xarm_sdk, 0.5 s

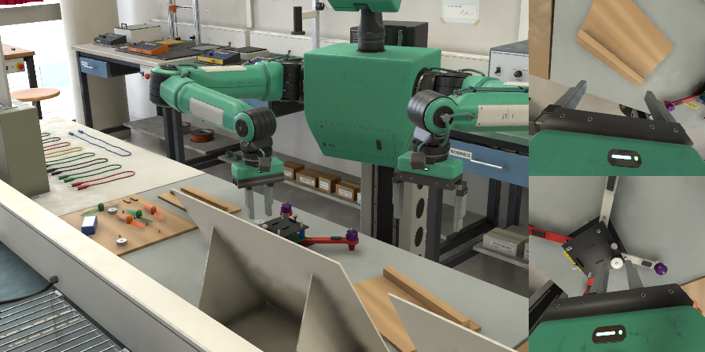R 557 -23 95, 0 0 -100, 84 -55 0, 32. L 564 384 171, 0 0 -100, -3 -100 0, 110. Base. Camera 1688 825 680, -76 -56 -33, -58 81 -4
right.set_servo_cartesian([556.7, -22.6, 94.8, -180.0, -0.3, 56.7])
right.set_gripper_position(247)
left.set_servo_cartesian([564.2, 383.7, 170.7, -179.8, 0.0, -2.0])
left.set_gripper_position(850)
base.move(0.0, 0.0, 0.0)

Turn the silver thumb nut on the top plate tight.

right.set_servo_cartesian([557.0, -22.8, 79.0, -179.9, -0.2, 56.2])
left.set_servo_cartesian([564.4, 383.5, 170.7, -179.8, 0.0, -2.0])
